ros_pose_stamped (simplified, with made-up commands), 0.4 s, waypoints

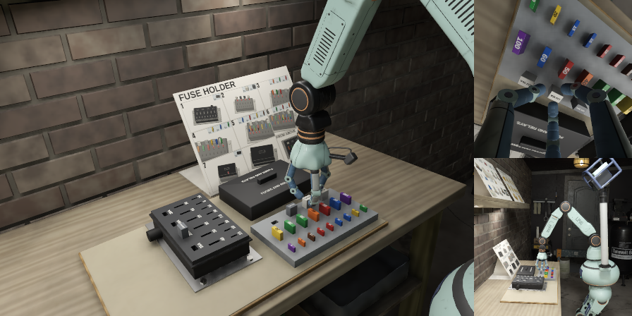R 434 44 59, 1 0 -100, -10 100 0, 29, tips 0 -22 146, 20 12 146, -19 11 146. Base. Camera -175 546 555, 80 -41 -44, -48 -87 -6
pose: {position: {x: 0.4339, y: 0.0443, z: 0.0586}, orientation: {x: -0.050, y: 0.999, z: -0.001, w: 0.003}}
gripper: {position: 0.0287}
thumb: {thumb_x: 0.0000, thumb_y: -0.0220, thumb_z: 0.1463}
index: {index_x: 0.0198, index_y: 0.0116, index_z: 0.1463}
middle: {middle_x: -0.0191, middle_y: 0.0112, middle_z: 0.1461}
base: {forward: 0.0000, left: 0.0000, turn_left: 0.000}

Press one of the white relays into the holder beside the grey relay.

pose: {position: {x: 0.4341, y: 0.0445, z: 0.0569}, orientation: {x: -0.050, y: 0.999, z: -0.001, w: 0.004}}
gripper: {position: 0.0214}
thumb: {thumb_x: 0.0000, thumb_y: -0.0180, thumb_z: 0.1463}
index: {index_x: 0.0158, index_y: 0.0096, index_z: 0.1462}
middle: {middle_x: -0.0161, middle_y: 0.0092, middle_z: 0.1461}
base: {forward: 0.0000, left: -0.0001, turn_left: 0.000}
